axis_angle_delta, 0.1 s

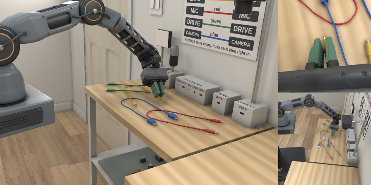R 586 -164 845, -30 -70 -65, -93 36 5, 9. Base. Camera -178 -873 1207, 64 69 -33, 74 -67 3

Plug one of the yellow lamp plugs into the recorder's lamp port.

position: 0.1 -0.1 0.7; rotation: 0.64 0.12 0.76 9.2; gripper: 0.0
base: 0.0 0.0 0.0
